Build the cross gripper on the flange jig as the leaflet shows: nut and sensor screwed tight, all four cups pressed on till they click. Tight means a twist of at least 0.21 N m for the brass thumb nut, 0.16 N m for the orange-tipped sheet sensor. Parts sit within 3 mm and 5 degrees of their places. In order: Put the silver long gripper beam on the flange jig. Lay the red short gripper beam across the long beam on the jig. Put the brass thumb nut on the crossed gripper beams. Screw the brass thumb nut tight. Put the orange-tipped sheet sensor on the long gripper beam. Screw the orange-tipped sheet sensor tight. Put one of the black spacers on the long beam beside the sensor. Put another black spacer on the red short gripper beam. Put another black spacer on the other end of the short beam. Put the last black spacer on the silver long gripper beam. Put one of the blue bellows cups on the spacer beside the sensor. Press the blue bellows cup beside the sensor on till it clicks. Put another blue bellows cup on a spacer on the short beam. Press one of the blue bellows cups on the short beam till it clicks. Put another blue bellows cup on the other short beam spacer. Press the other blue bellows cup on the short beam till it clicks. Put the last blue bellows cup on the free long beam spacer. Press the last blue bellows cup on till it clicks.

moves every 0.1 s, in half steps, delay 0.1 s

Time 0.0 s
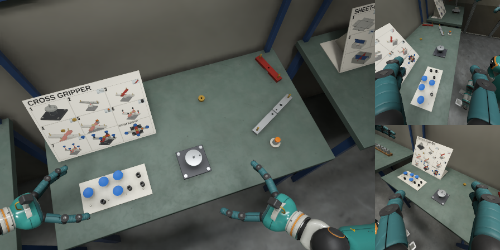C566 R540687283435547559560484579126t500425646i512574647m488574647e642699249 L426694281573549548554502416126t500575645i512426647m488426647e375730217

hold
R500492498e501490494 L500492498
R501474494502500500500e506468481 L501472494502500500500e504484509
R499454492504500501500e506448469 L501454492504500501500e508470512
R501444494e503442470 L501446494e507456505
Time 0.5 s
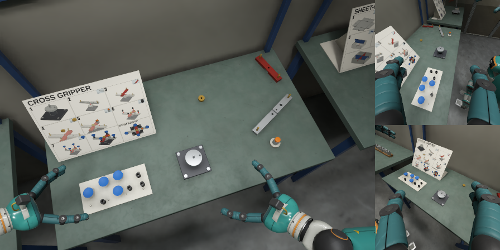C566 R540682282434546560560483578126t500425646i512574647m488574647e642696247 L426689281573548549554504416126t500575645i512426647m488426647e375729218

R501444496502500500500e500446478 L498446498502500500500e506450501
R500458500e499458482 L498456500500500500500e507456497
R499470504498500500500e499466482 L499470504498500500500e508462491
R500486510496500499500e500474478 L501488508496500499500e509472485
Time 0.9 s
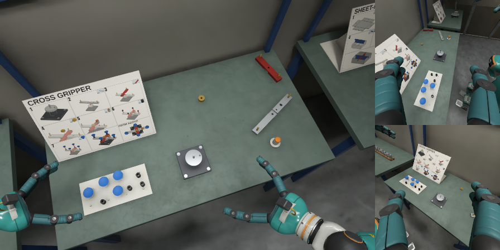C566 R540671281434545560560482578126t500425646i512574647m488574647e642685242 L426678280573548549554505416126t500575645i512426647m488426647e377718218

R500506512496500499500e500492488 L500506510
L499512508
R499508504 L499508506498498500500
R500492498
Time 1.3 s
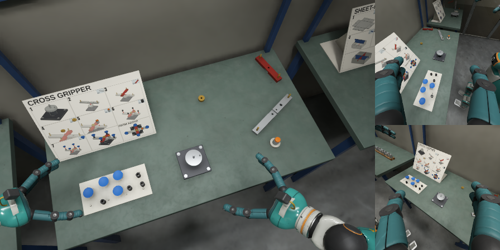C566 R540672283434547559559484579126t500425646i512574647m488574647e642682239 L426679282573548548554502416126t500575645i512426647m488426647e378716216

hold
hold
R500496502
R499494506504500501500
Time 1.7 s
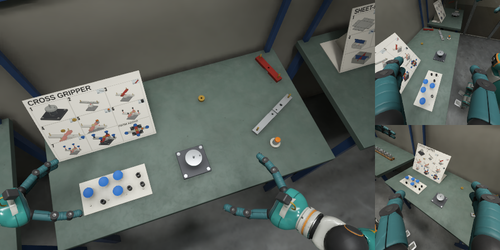C566 R540671282434547559560484579126t500425646i512574647m488574647e642682240 L426678282573548549555502416126t500575645i512426647m488426647e378715216

R498490510510500500500
R499484514516498499500
R499480518520498500500
R500476522527498499500e503502494
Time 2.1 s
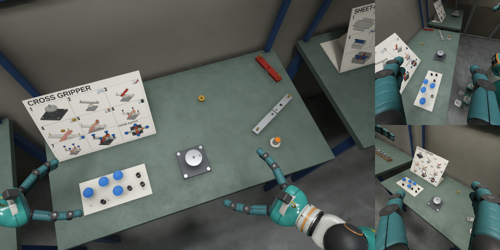C566 R540668285434541563559477577126t500425646i512574647m488574647e642682240 L426678282573548549555502416126t500575645i512426647m488426647e378715216

R500470524531496497500e503502494
R499464526535496496500e503502496
R501462529541498495500e502506498
R501458527548498492500e503506496
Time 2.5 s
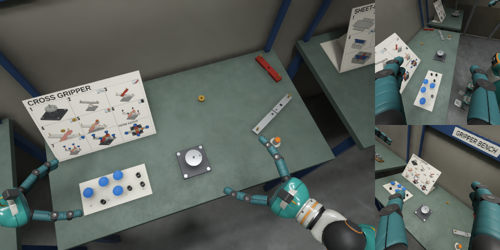C566 R540661291433526569556457571126t500425646i512574647m488574647e643683240 L426678282573548549555502416126t500575645i512426647m488426647e378715216

R502454523551498489500e505508497
R502450521555498488500e503506496
R503450519560498484500e505510497
R502452513562500481500e505510497
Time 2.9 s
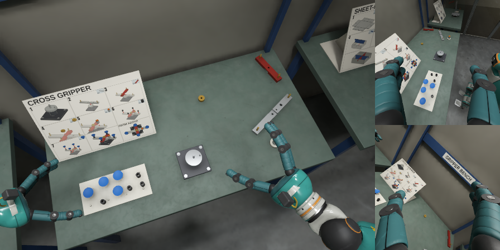C566 R540649297432500574548424544126t500425646i512574647m488574647e643685239 L426678282573548549555502416126t500575645i512426647m488426647e378715216

R501450504569500478500e503512496
R499452496572502474500e505510495
R497460491574504471500
R493466482577504467500
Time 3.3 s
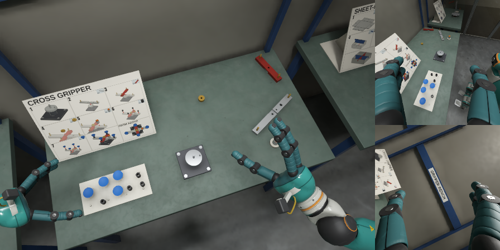C566 R540639297431477569534406503126t500425646i512574647m488574647e644686238 L426678282573548549555502416126t500575645i512426647m488426647e378715216

R490474476580506464500
R485486471582508460500
R482500466583508456500e503506492
R478514464583508454500e506504489
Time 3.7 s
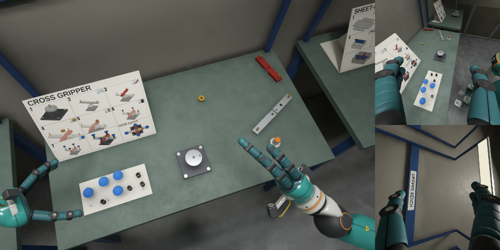C566 R537634291424460552506417445126t500425646i512574647m488574647e645690238 L426678282573548549555502416126t500575645i512426647m488426647e378715216

R474528463584510450500
R474544465585510448500
R473560469585508446500
R476576475585506444500
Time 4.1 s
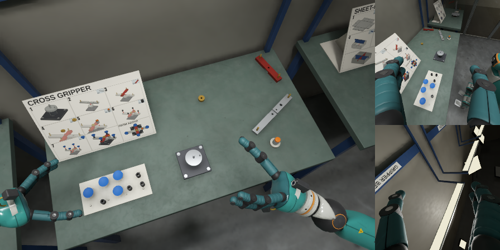C566 R531642282412464532478471407126t500425646i512574647m488574647e646691236 L426678281573548549555503416126t500575645i512426647m488426647e378715216

R479588482583504444500
R486598489580504441500e503510494
R492608497578504439500e503508492
R503616507576502437500e506510491
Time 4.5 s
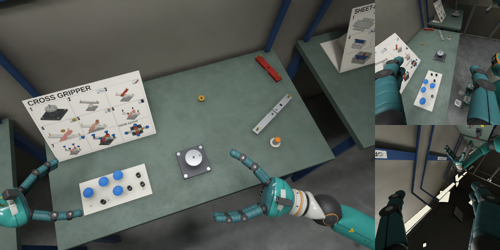C566 R527666278402493519480550416126t500425646i512574647m488574647e647695234 L426678282573548549555503416126t500575645i512426647m488426647e378715216

R514618515573498436500e503506492
R524618525569498435500e503504492
R533616530565496434500e503504492
R543612534559494433500e503504494
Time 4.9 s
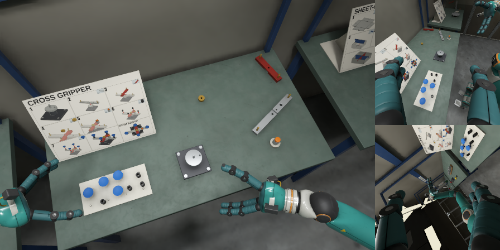C566 R532694283407530523517587455126t500425646i512574647m488574647e648697233 L426678282573548549555502416126t500575645i512426647m488426647e378715216

R552604538554494435500e503506494
R560598539548494436500e503506494
R566586540544494437500e503502492
R570576539539494440500e503502492
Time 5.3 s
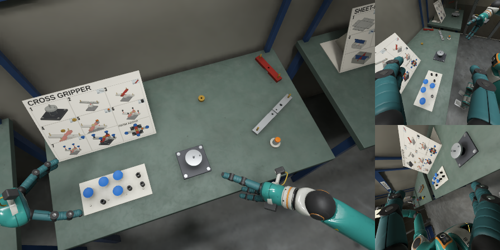C566 R543714291425556534555582487126t500425646i512574647m488574647e648698232 L426678282573548549555502416126t500575645i512426647m488426647e378715216

R572566537535494443500e503504492
R573558536528494444500e500504498
R571544533526494448500e501502496
R568538529521496451500e500504498
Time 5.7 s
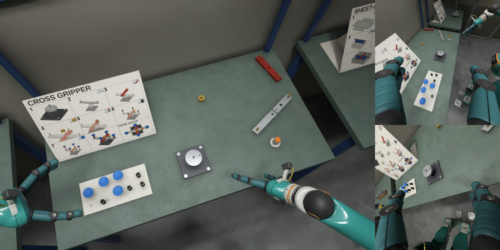C566 R562729300453574548587548511126t500425646i512574647m488574647e649699230 L426678281573548549555503416126t500575645i512426647m488426647e378715216

R564530526518498455500e503502496
R559524523515498460500e500502498 L500500500
R554518518512498466500e501504496
R546514514509498471500e500506498
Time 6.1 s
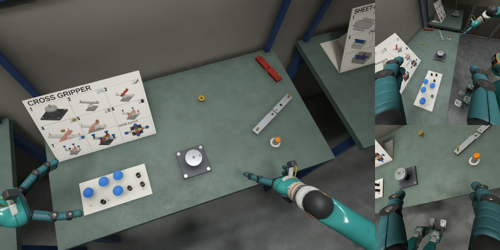C566 R574735305473579556596521517126t500425646i512574647m488574647e649700229 L426678281573548549555503416126t500575645i512426647m488426647e378715216

R537508511507498475500e500504500
R529506507506500481500e500502500
R521502506504500487500e500500498
R513506504502500490500
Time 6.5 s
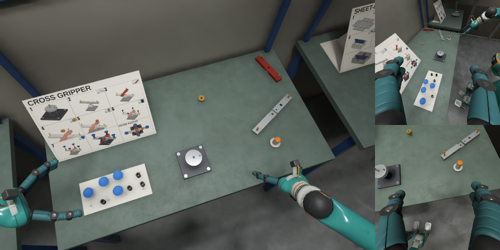C566 R583737308486579560598503518126t500425646i512574647m488574647e650700228 L426678282573548549555502416126t500575645i512426647m488426647e378715216

hold
hold
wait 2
B501499501
B503495504
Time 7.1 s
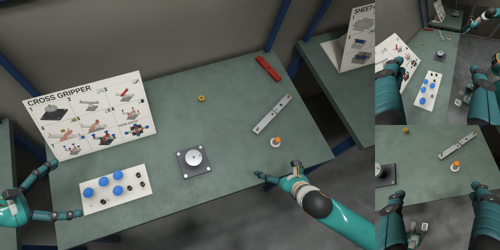C566 R584737308489579560598500518126t500425646i512574647m488574647e650700228 L426678281573548549555502416126t500575645i512426647m488426647e378715216

B506489508
R504502501 B510483512
B513479515
B515475518
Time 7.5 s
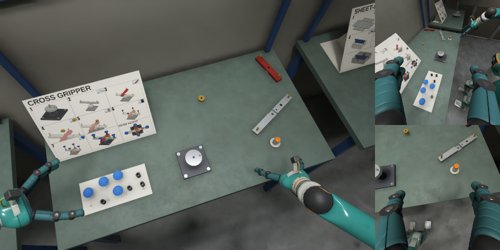C566 R586737313487579560598500521126t500425646i512574647m488574647e655700237 L429678282571548551557503418126t500575645i512426647m488426647e384715216

B517472521
B520469523
B521467524
B522465525
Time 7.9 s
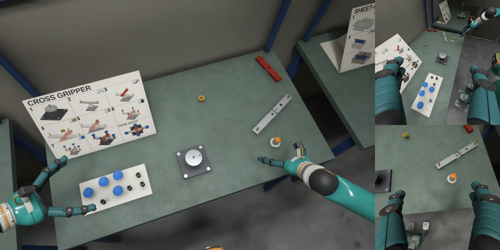C566 R590737326483579559596500528126t500425646i512574647m488574647e664700256 L435678285568548556562503422126t500575645i512426647m488426647e395715216

B522465526
B522465526
B521466525
B520468524
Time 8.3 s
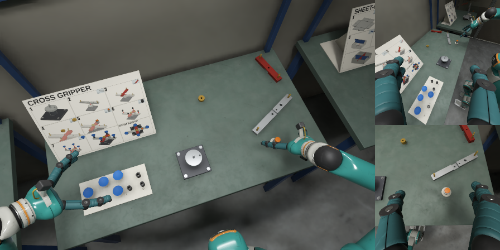C566 R593737343479579558594500535126t500425646i512574647m488574647e673700278 L443678289563548561568503427126t500575645i512426647m488426647e408715217

B518471522
B516474519
B513478516
B511483513
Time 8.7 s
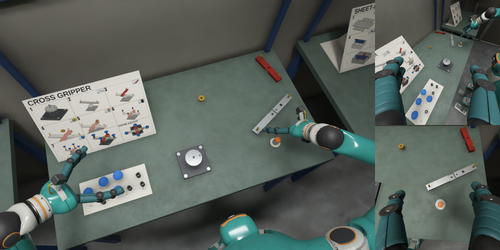C566 R596737356475579556591500541126t500425646i512574647m488574647e679700296 L449678293559548565573503432126t500575645i512426647m488426647e418715218

B508488509
B504492505
hold
hold
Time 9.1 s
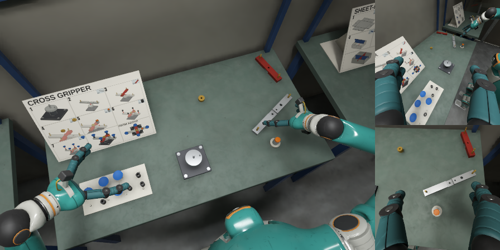C566 R596737361473579555590500543126t500425646i512574647m488574647e680700301 L451678295557548566575502433126t500575645i512426647m488426647e421715219

hold
hold
hold
hold
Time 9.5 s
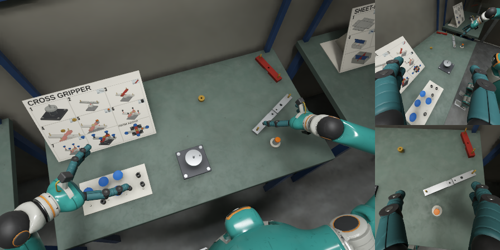C566 R596737361473579555590500543126t500425646i512574647m488574647e680700301 L450678294557548566575503433126t500575645i512426647m488426647e421715219

hold
hold
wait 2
E497503
E483518
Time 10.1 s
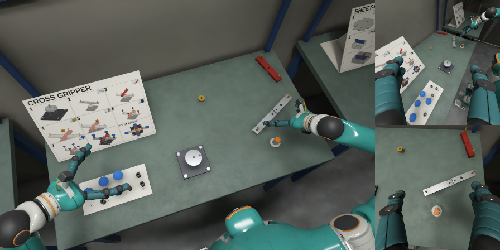C566 R596737361473579555590500543126t500425646i512574647m488574647e680700301 L451678295557548566574503433126t500575645i512426647m488426647e421715219

E466536
E459544
E469534
hold
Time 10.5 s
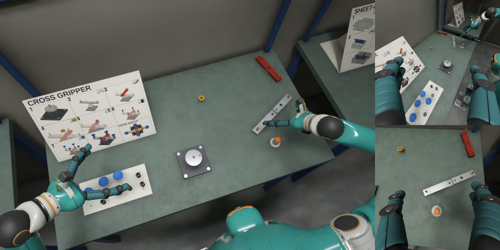C566 R596737361473579555590500543126t500425646i512574647m488574647e680700301 L451678295557548566574503433126t500575645i512426647m488426647e421715219

hold
hold
hold
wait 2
R498512508489516503500t500504500i500496500m500496500
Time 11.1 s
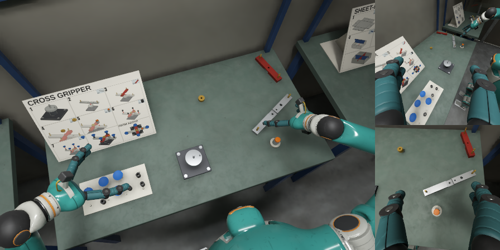C566 R596737361473579555590500543126t500425646i512574647m488574647e680700301 L451678294557548566574503433126t500575645i512426647m488426647e421715219

R498524516476534506500t500512500i500488500m500488500
R495534524467548505500
R494538528461556506500t500510499i500489499m500489499
R494540529459558507500t500507499i500489499m500489499
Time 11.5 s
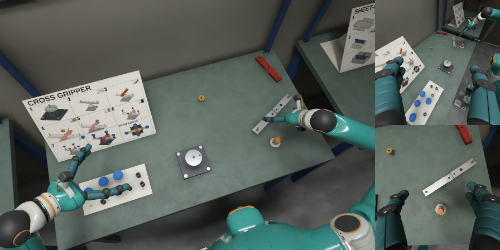C566 R596742364483586547597508521112t500435646i512564647m488564647e674706308 L451678295557548566575503433126t500575645i512426647m488426647e421715219

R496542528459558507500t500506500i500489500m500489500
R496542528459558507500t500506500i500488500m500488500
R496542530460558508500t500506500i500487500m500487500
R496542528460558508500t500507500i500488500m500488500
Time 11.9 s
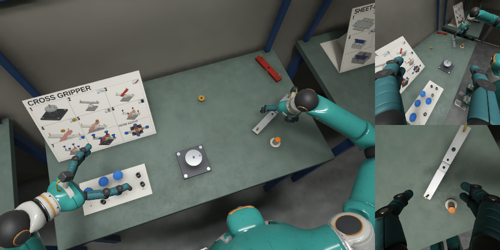C566 R595752370494598519594512468089t500443646i512550647m488550647e657714321 L451678294557548566575503433126t500575645i512426647m488426647e421715219

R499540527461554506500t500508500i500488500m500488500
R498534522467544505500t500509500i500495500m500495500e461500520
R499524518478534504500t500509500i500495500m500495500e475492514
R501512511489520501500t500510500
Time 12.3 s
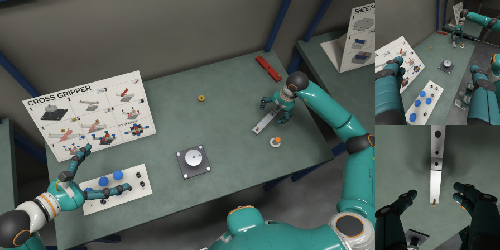C566 R594760375492600494575502434069t500453645i512538647m488538647e649715325 L451678295557548566575503433126t500575645i512426647m488426647e421715219

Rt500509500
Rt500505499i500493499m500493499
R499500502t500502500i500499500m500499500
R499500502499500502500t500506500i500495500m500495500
